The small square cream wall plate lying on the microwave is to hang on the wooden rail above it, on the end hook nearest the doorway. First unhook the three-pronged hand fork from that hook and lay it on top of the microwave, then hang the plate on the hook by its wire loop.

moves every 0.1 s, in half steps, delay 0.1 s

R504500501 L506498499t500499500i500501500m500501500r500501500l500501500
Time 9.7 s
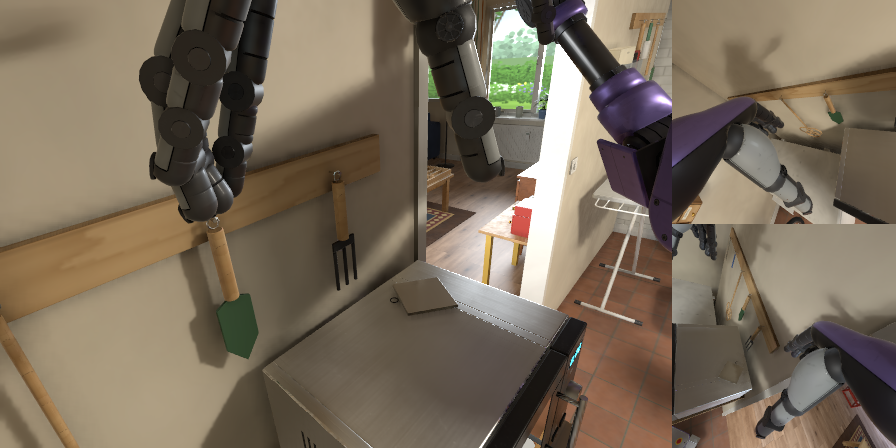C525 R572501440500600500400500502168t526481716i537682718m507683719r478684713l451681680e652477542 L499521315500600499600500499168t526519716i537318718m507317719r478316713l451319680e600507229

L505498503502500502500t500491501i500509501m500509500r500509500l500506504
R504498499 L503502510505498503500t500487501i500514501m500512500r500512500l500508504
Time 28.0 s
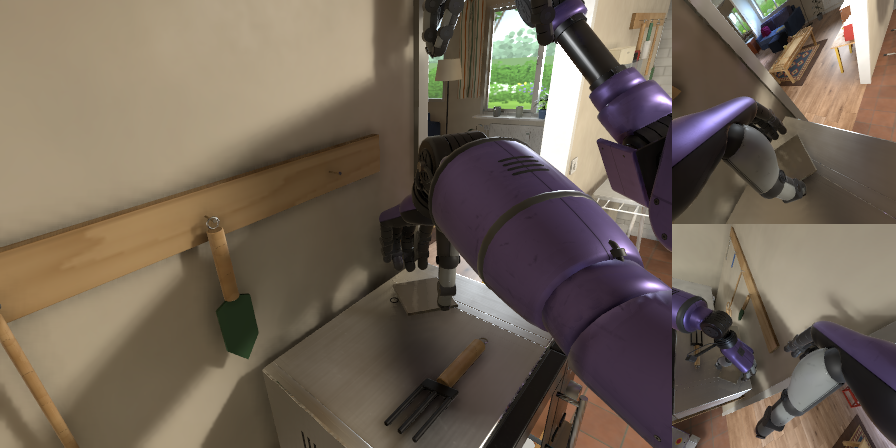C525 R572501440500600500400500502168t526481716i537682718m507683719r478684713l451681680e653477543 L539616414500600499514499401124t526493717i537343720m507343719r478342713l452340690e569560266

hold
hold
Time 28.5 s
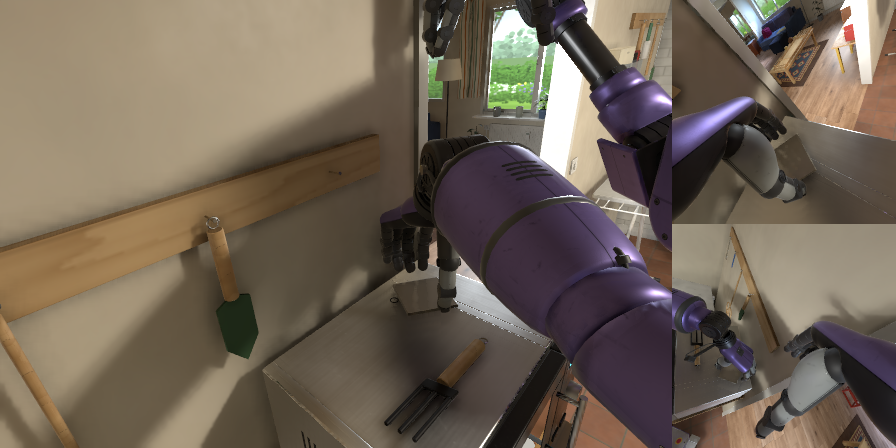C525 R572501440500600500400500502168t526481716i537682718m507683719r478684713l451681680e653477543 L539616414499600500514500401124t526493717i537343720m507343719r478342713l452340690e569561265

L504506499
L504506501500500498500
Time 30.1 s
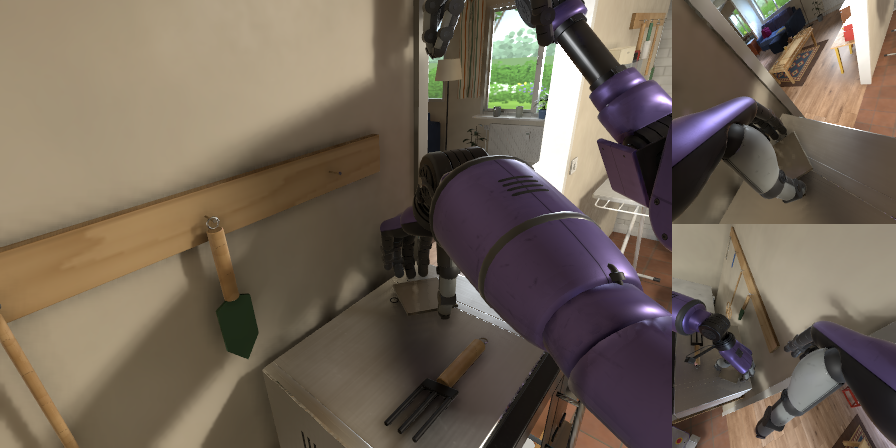C525 R572501440500600500400500502168t526481716i537682718m507683719r478684713l451681680e652477543 L540620414500600500514500401124t526493717i537343720m507343719r478342713l452340690e569564265

L502490500m501499501
hold
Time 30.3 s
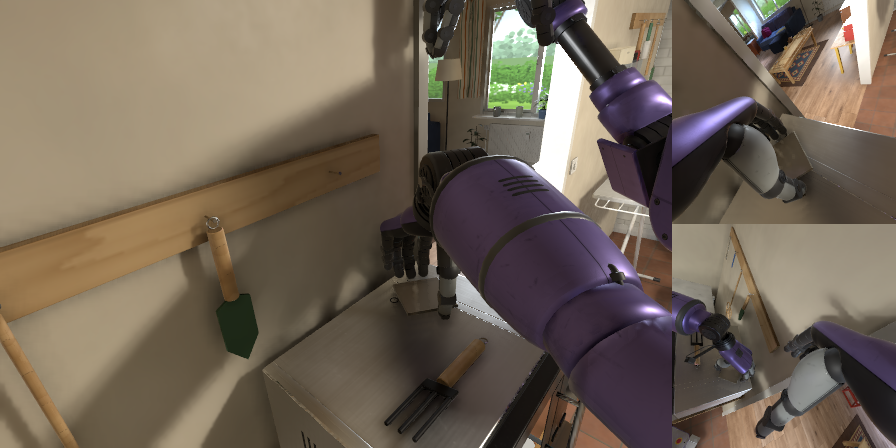C525 R572501440500600500400500502168t526481716i537682718m507683719r478684713l451681680e653477543 L539620414500600500514500401124t526493717i537343720m507343719r478342713l452340690e569564265

hold
L504498501m500501499
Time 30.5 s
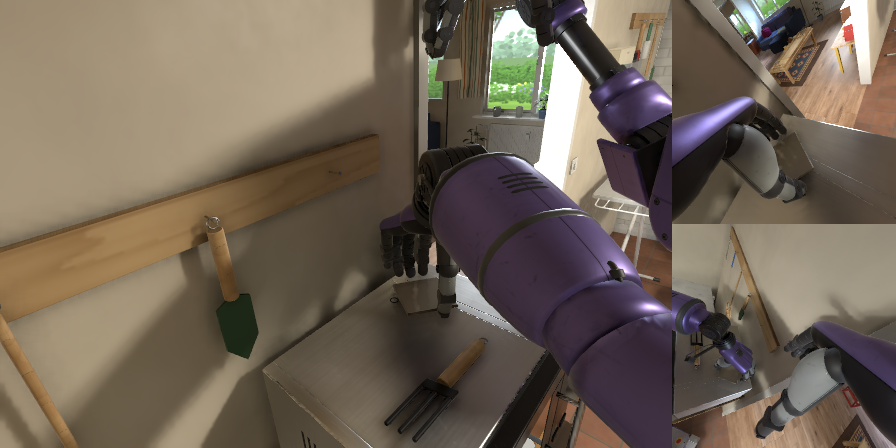C525 R572501440500600500400500502168t526481716i537682718m507683719r478684713l451681680e653477543 L539619414500600500514500401124t526493717i537343720m507342720r478342713l452340690e569563265

hold
Lt500494501i500504500m499504500r500504500l500505501
Lt500494500i500505500m499505500r500505500
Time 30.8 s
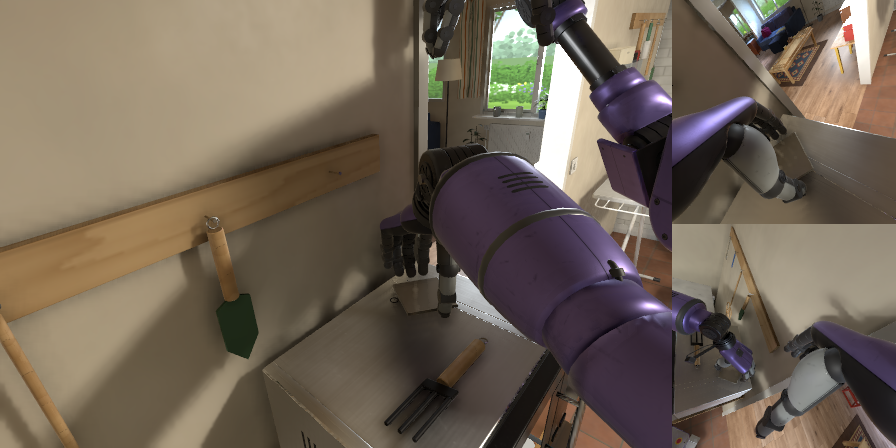C525 R572501440500600500400500502168t526481716i537682718m507683719r478684713l451681680e653477543 L539619414500600500514500401124t526493717i537343720m508343719r478342713l452340690e569563265

Lt500495500i500505500m500505500r500505500l499505501
Lt500497500i500505500m500505500r500505500l498499499
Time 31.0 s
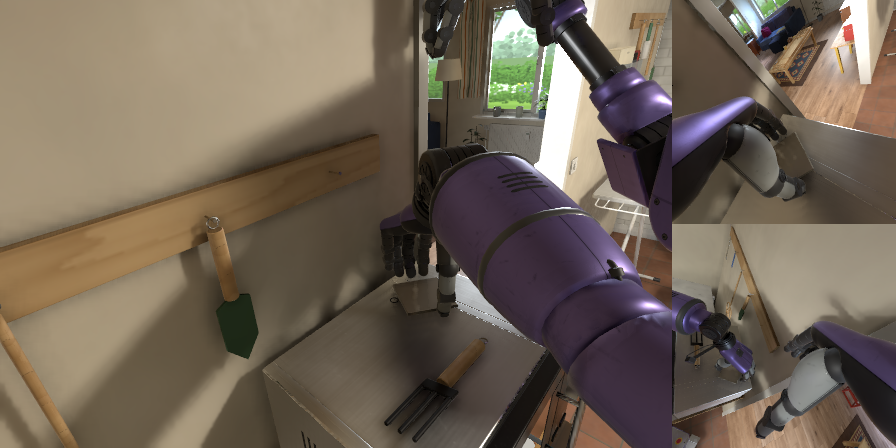C525 R572501440500600500400500502168t526481716i537682718m507683719r478684713l451681680e653477543 L539619414500600500514500401116t526489718i537347719m507346719r478345713l454349692e569563265

Lt500496500i500505500m500505500r500505500l498496498
Lt500496500i500505500m500505500r500505500l499494497
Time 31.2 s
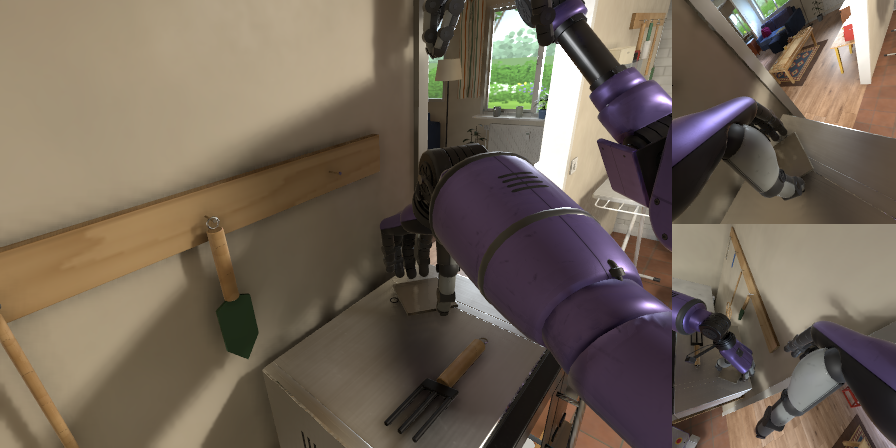C525 R572501440500600500400500502168t526481716i537682718m507683719r478684713l451681680e653477543 L539619414500600500514500401112t526487718i537349719m507349719r478348713l453353694e569563265

Lt500496500i500505500m500505500r500505500
Lt500496500i500505500m500505500r500505500
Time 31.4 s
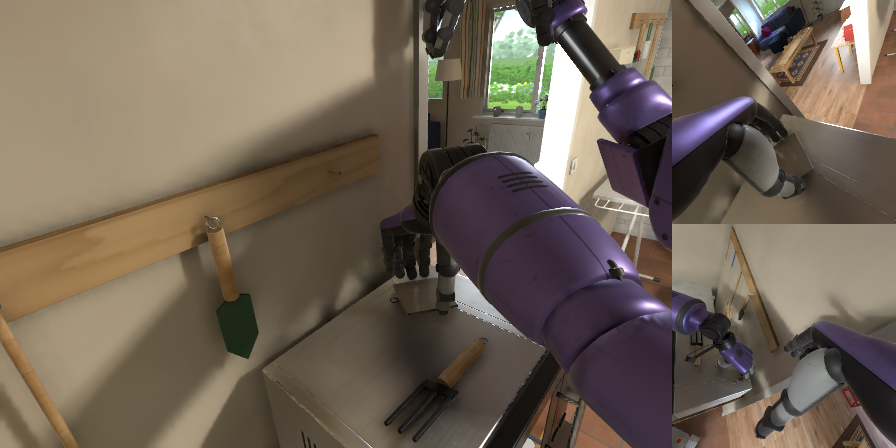C525 R572501440500600500400500502168t526481716i537682718m507683719r478684713l451681680e653477543 L539619414500600500514500401106t526484718i537353719m507352719r478352713l453354694e569563265

Lt500495500i500505500m500505500r500505500l498489497
Lt500496500i500505500m500505500r500505500
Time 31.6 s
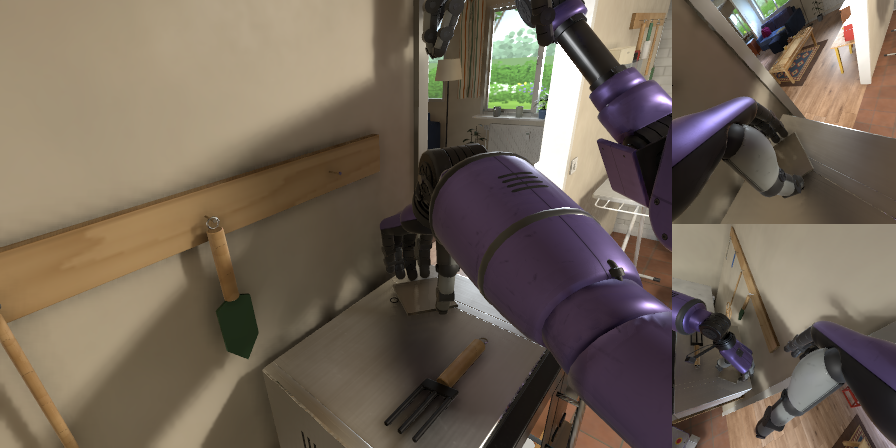C525 R572501440500600500400500502168t526481716i537682718m507683719r478684713l451681680e653477543 L539619414500600500514500401100t526482718i537356719m507355719r478355713l454354694e569563265

Lt500496500i500505500m500505500r500505500
Lt500496500i500505500m500505500r500505500
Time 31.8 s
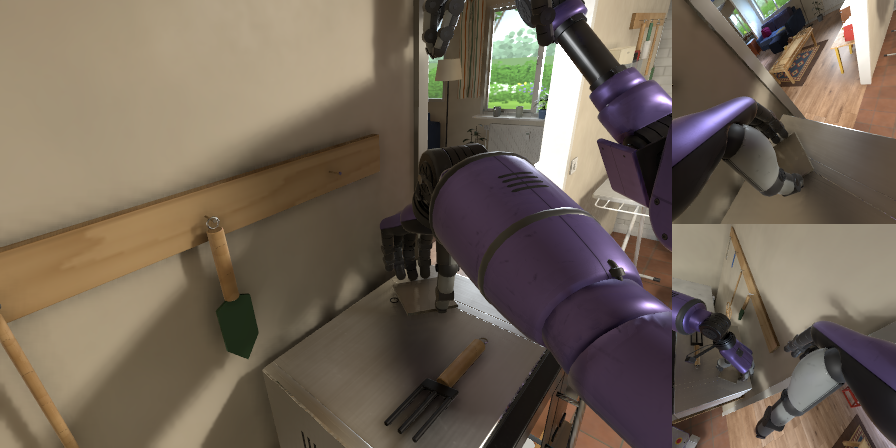C525 R572501440500600500400500502168t526481716i537682718m507683719r478684713l451681680e653477543 L539619414500600500514500401095t526479718i537359719m507358719r478358713l453347692e569563265

Lt500496500i500505500m500505500r500505500
Lt500496500i500505500m500505500r500505500
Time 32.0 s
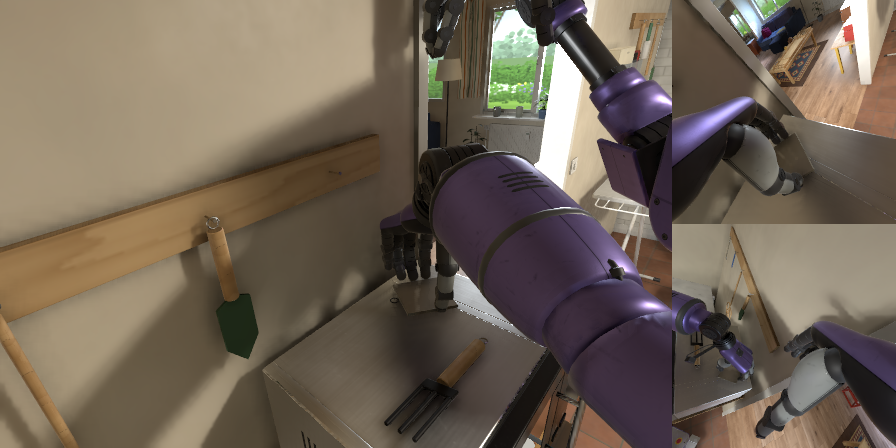C525 R572501440500600500400500502168t526481716i537682718m507683719r478684713l451681680e652477543 L539619415500600500514500401090t526477718i537361719m507360719r478361713l452346692e569563265

Lt500496500i500505500m500501500r500505500
Lt500496500i500505500r500505500
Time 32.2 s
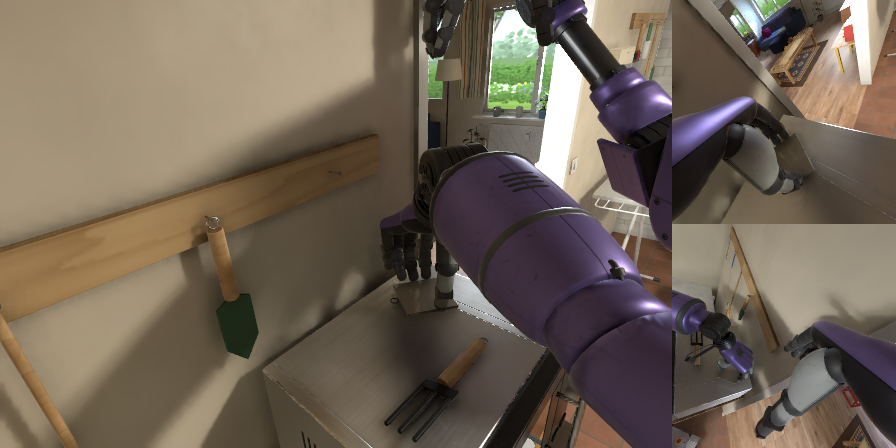C525 R572501440500600500400500502168t526481716i537682718m507683719r478684713l451681680e652477543 L539619415500600500514500401086t526475718i536364720m507362719r479364713l452345692e569563265

Lt500496500i500505500m500499500r500505500
Lt500496500i500501500r500505500
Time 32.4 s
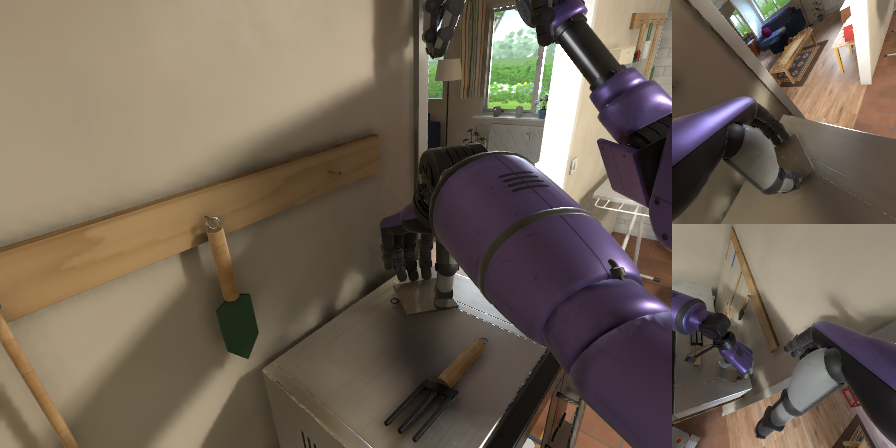C525 R572501440500600500400500502168t526481716i537682718m507683719r478684713l451681680e652477543 L539619414500600500514500401082t526473718i536367720m507362719r479368713l452345692e569563265

Lt500496500r500505500
Lt501492499i500506499m500503499r500499500
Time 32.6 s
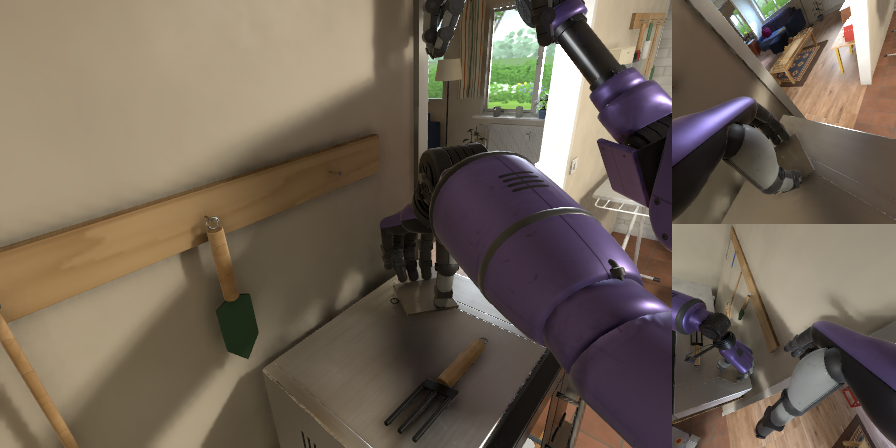C525 R572501440500600500400500502168t526481716i537682718m507683719r478684713l451681680e652477543 L539619414500600500514500401081t526472718i536367720m507362719r479371713l452345692e569563265

Lt501482498i500511499m500506499l499498499
Lt502473495i500516497m500508498
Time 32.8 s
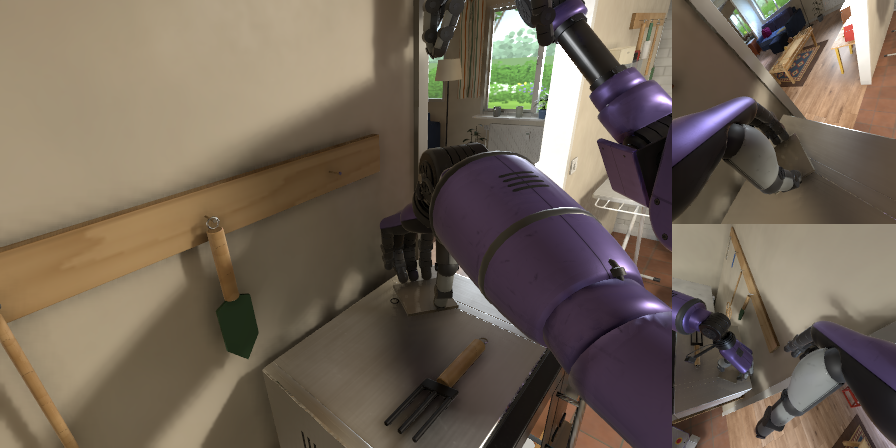C525 R572501440500600500400500502168t526481716i537682718m507683719r478684713l451681680e652477543 L539619414500600500514500401081t526471718i537367720m507362719r479373713l452345692e569563265

hold
Ll499496499
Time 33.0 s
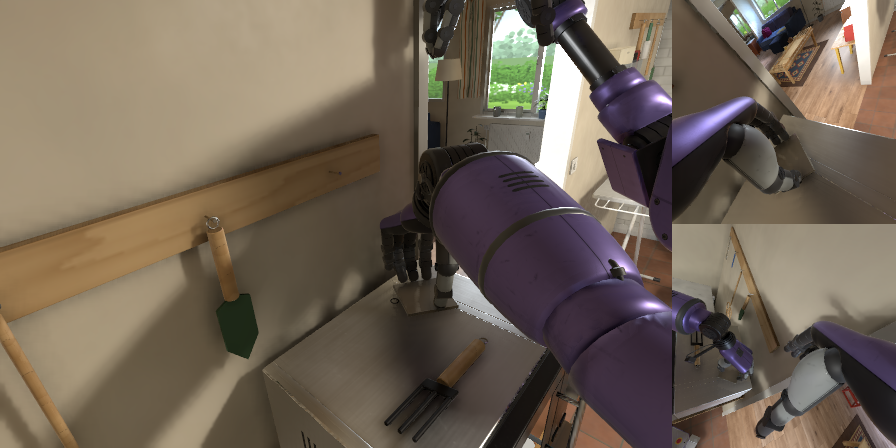C525 R572501440500600500400500502168t526481716i537682718m507683719r478684713l451681680e653477543 L539619414501600500514500401081t526471718i537367720m507362719r479370713l453348692e569563265

hold
hold
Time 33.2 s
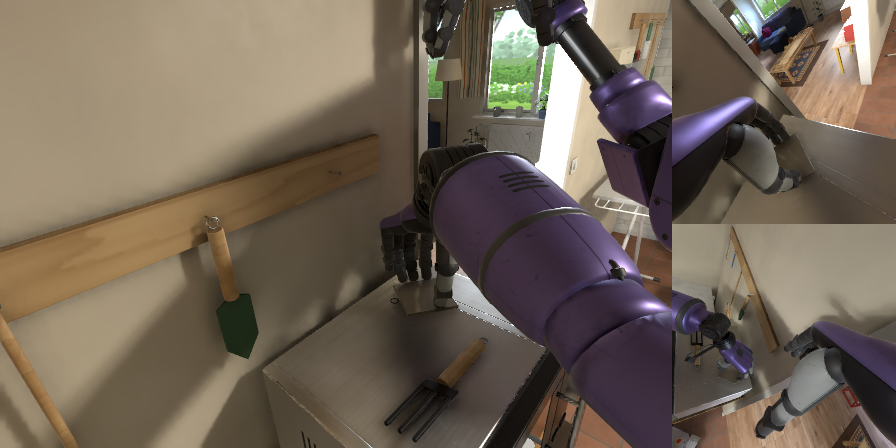C525 R572501440500600500400500502168t526481716i537682718m507683719r478684713l451681680e652477543 L539619414500600500514500401081t526471718i537367720m507362719r479370713l453349693e569563265

hold
hold
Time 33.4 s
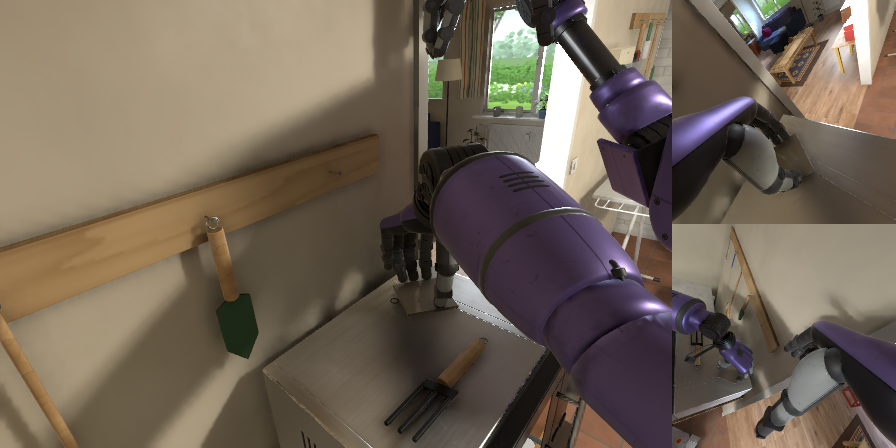C525 R572501440500600500400500502168t526481716i537682718m507683719r478684713l451681680e653477543 L539619414500600500514500401081t526471718i537367719m507362719r479370713l452345691e569563265

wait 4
L504494499
L504484499
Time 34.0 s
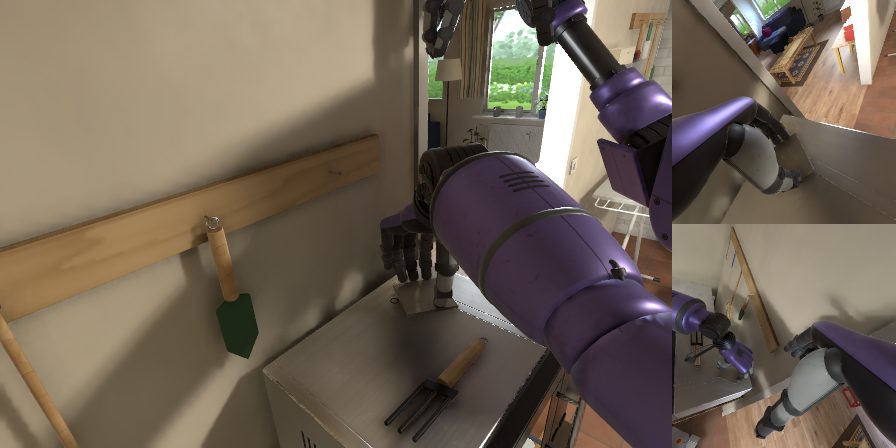C525 R572501440500600500400500502168t526481716i537682718m507683719r478684713l451681680e653477543 L539619414500600500514500401081t526471718i537367719m507362719r479370713l452345691e569563265

L502468500
L500458500501502504500
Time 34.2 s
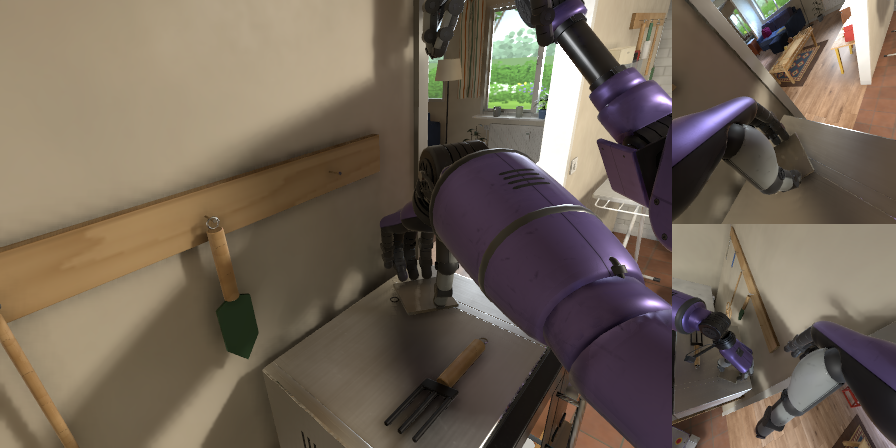C525 R572501440500600500400500502168t526481716i537682718m507683719r478684713l451681680e653477543 L539617414501600500514500401081t525471718i537367719m507362719r479370713l452345691e569563265

L497456494503506510500
L492460489506512515500
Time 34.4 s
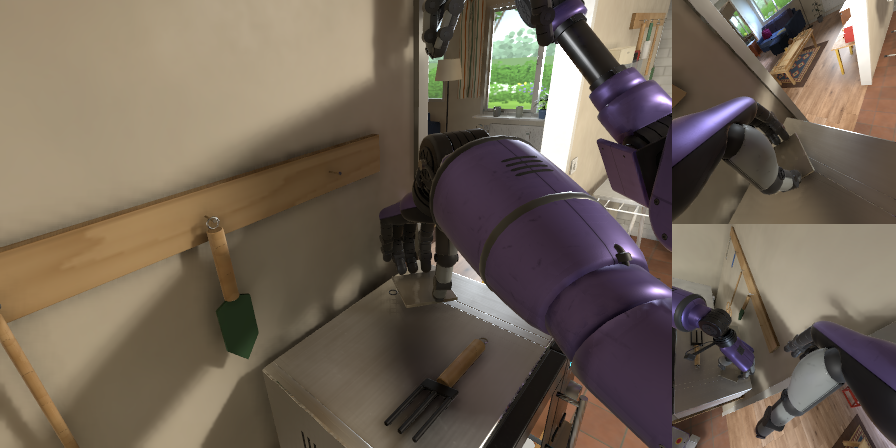C525 R572501440500600500400500502168t526481716i537682718m507683719r478684713l451681680e652477543 L539613414499600501513501401081t525471718i537367719m507362719r479370713l452345691e569561265

L486464486509516521500e505508477
L483468482511518523500
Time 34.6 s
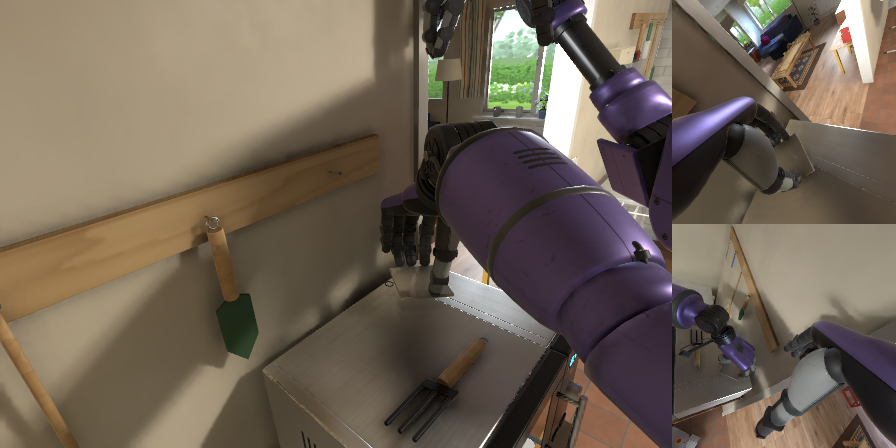C525 R572501440500600500400500502168t526481716i537682718m507683719r478684713l451681680e653477543 L537608413492600504507505400081t525471718i537367719m507362719r479370713l452345691e569560263

L483472480513518524500
L481470480514518526500
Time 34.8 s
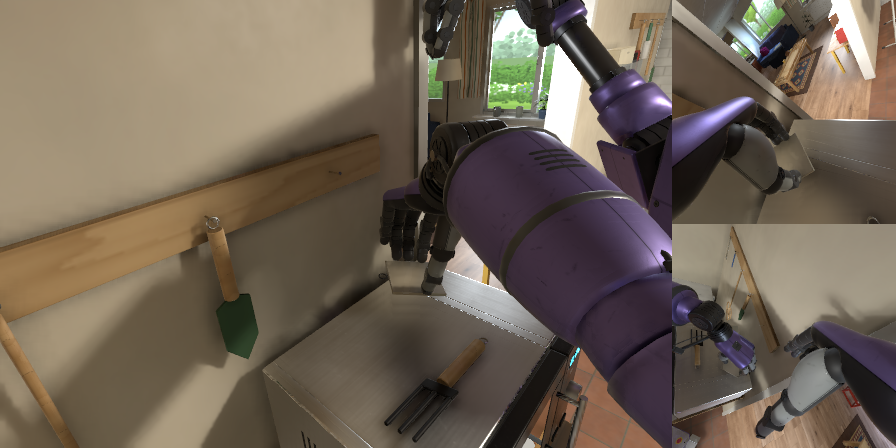C525 R572501440500600500400500502168t526481716i537682718m507683719r478684713l451681680e652478542 L534605412482598510499510400081t525471718i537367719m507362719r479370713l452345691e570560258

L481472480512518527500
L481474482512518527500
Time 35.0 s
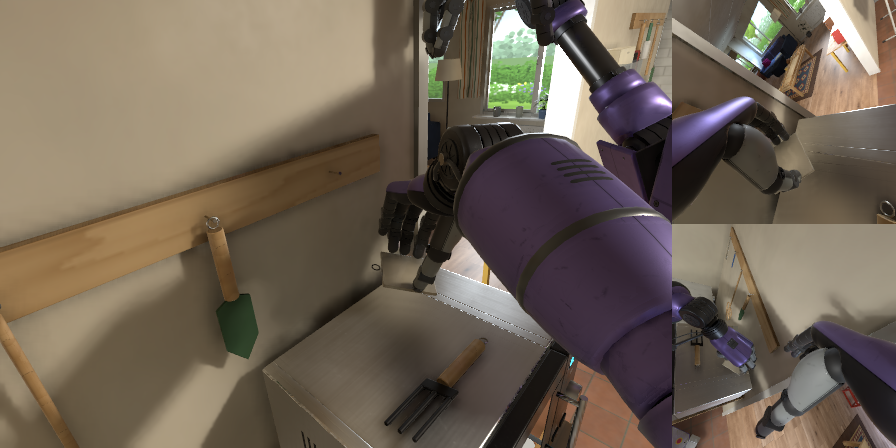C525 R572501440500600500400500502168t526481716i537682718m507683719r478684713l451681680e653478542 L531602410472595517491515402081t525471718i537367719m507362719r479370713l452345691e572562253

L481474482512518527500
L481476480512518527500
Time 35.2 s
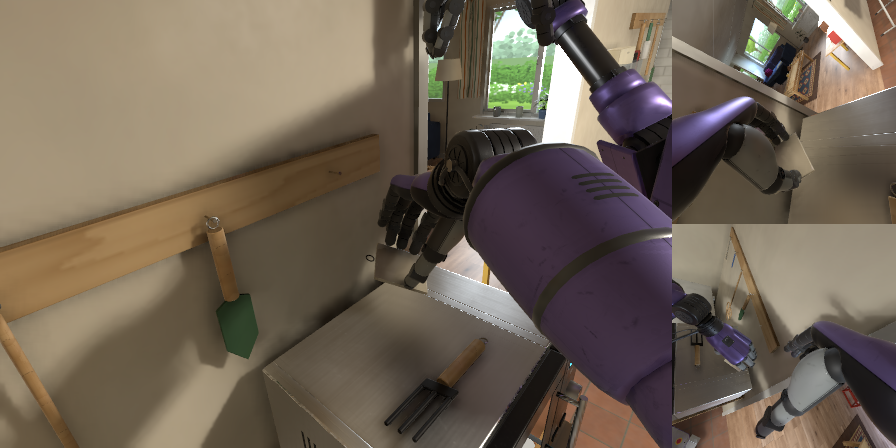C525 R572501440500600500400500502168t526481716i537682718m507683719r478684713l451681680e653478542 L528599408463590524482518403081t525471718i537367719m507362719r479370713l452345691e573565248

L483476480512518527500
L483476480512516527500e513538474
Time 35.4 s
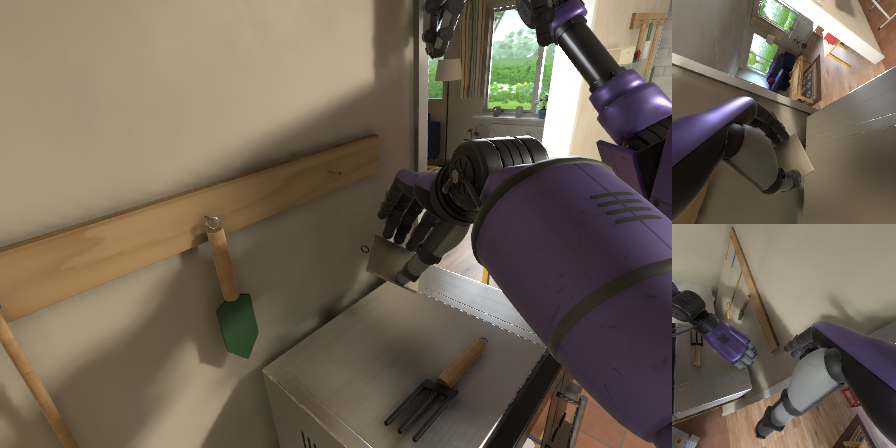C525 R572501440500600500400500502168t526481716i537682718m507683719r478684713l451681680e653478543 L525596407456584531473520406081t525471718i537367719m507362719r479370713l452345691e575569243

L483476482512516529500
L483476482512514529500
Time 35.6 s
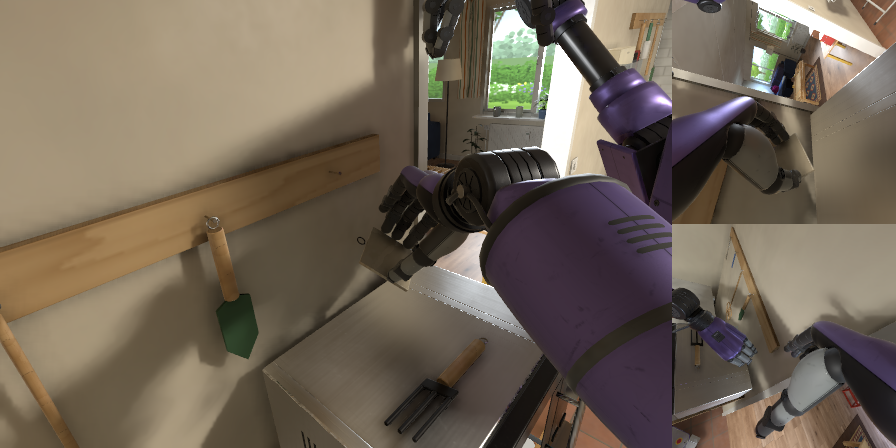C525 R572501440500600500400500502168t526481716i537682718m507683719r478684713l451681680e653478543 L523593405449577538464522409081t525471718i537367719m507362719r479370713l452345691e577573239

L485480482512514529500
L484478484512512529500
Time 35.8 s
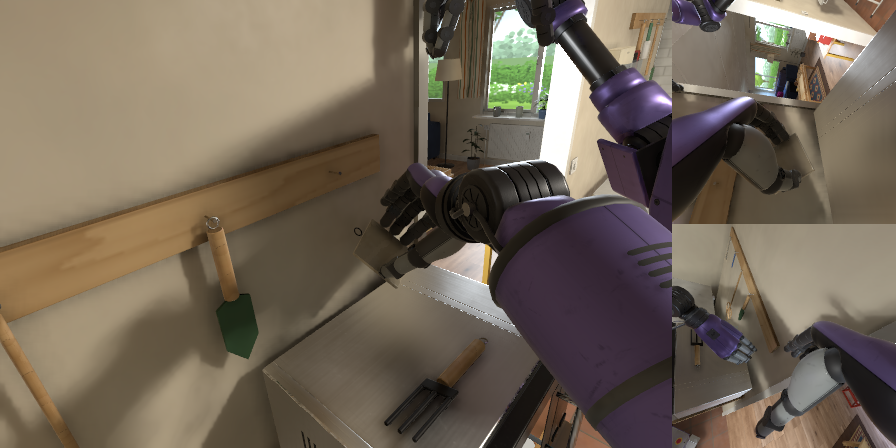C525 R572501440500600500400500502168t526481716i537682718m507683719r478684713l451681680e653477543 L520590403443568545456522413081t525471718i537367719m507362719r479370713l452345691e579577234

L484478484512512529500
L486478486510512531500
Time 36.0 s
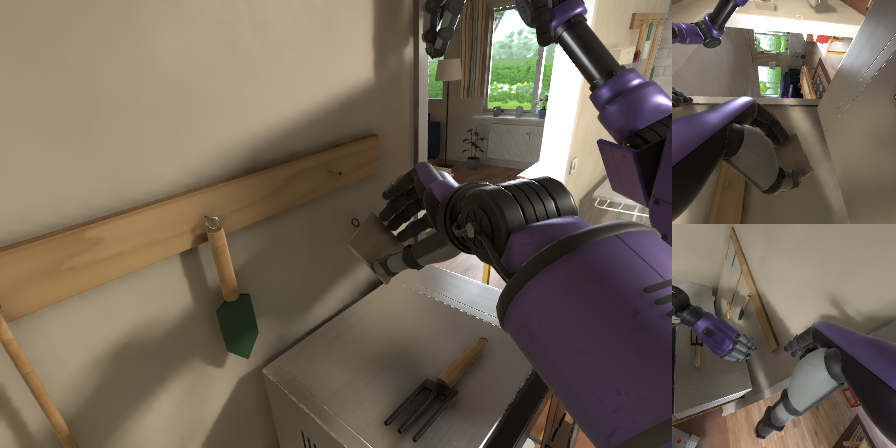C525 R572501440500600500400500502168t526481716i537682718m507683719r478684713l451681680e653477543 L518587402438559552450521416081t525471718i537367719m507362719r479370713l452345691e582582231

L486478484510510531500
L486478486512510531500
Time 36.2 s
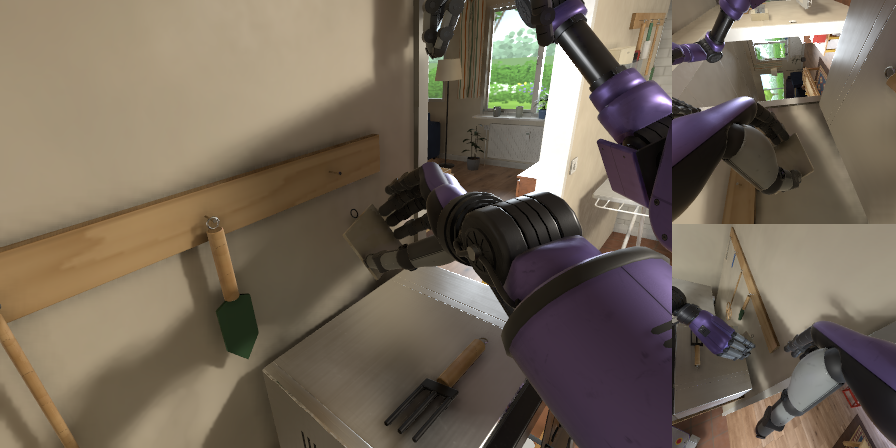C525 R572501440500600500400500502168t526481716i537682718m507683719r478684713l451681680e653477543 L516584400434548557443517420081t525471718i537367719m507362719r479370713l452345691e584587228

L486478488512508531500e514560502
L484480488512508531500e512560511
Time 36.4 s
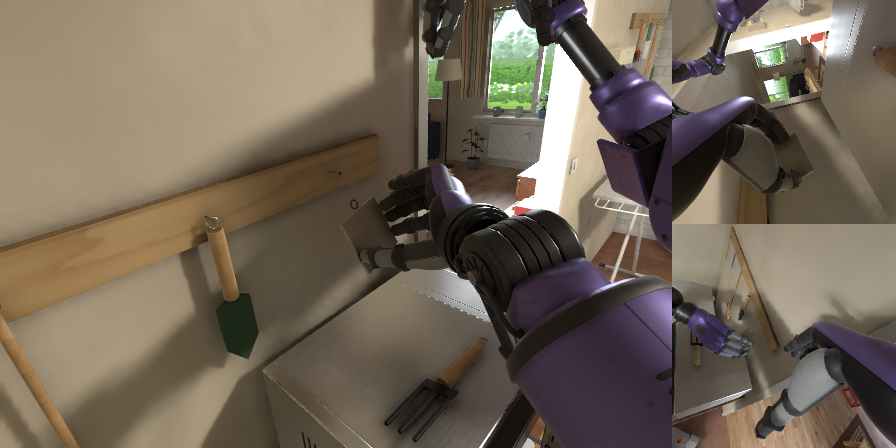C525 R572501440500600500400500502168t526481716i537682718m507683719r478684713l451681680e653477543 L514581399431537563438514423081t525471718i537367719m507362719r479370713l452345691e586593226

L486476490513508533500e512566515
L487480492512506531500
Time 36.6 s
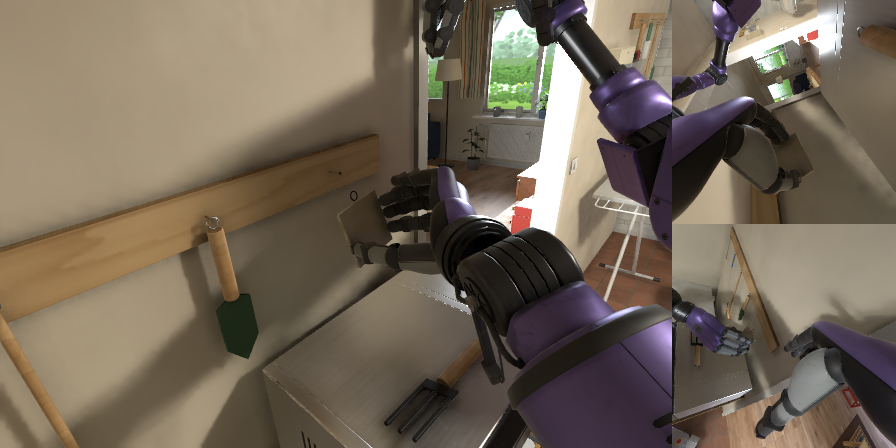C525 R572501440500600500400500502168t526481716i537682718m507683719r478684713l451681680e653477543 L512577398430525567433510426081t525471718i537367719m507362719r479370713l452345691e589598225

L484480498512502527500
L482482502509502523500
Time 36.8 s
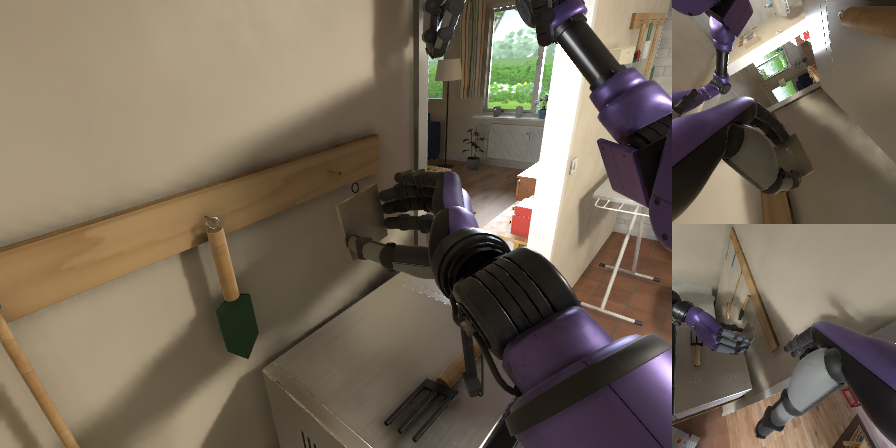C525 R572501440500600500400500502168t526481716i537682718m507683719r478684713l451681680e653477543 L510575397430513570430506429081t525471718i537367719m507362719r479370713l452345691e591605226

L483484508509502519500
L485488512506500515500
